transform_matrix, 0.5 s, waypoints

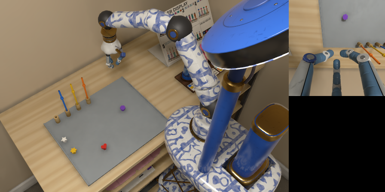R 563 138 1099, 0 0 -100, 49 87 0, 19, tips 0 -18 147, 15 9 146, -16 8 146. Base. Camera -294 634 2084, 48 -38 -79, -64 -77 -2
matrix: -0.874 0.486 -0.005 0.563 0.486 0.874 0.002 0.138 0.005 0.000 -1.000 1.099; gripper: 0.019; thumb: 0.000 -0.018 0.147; index: 0.015 0.009 0.146; middle: -0.016 0.008 0.146
base: 0.000 0.000 0.000

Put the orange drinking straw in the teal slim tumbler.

matrix: -0.884 0.467 0.002 0.615 0.467 0.884 0.007 0.288 0.002 0.007 -1.000 1.084; middle: -0.015 0.008 0.146
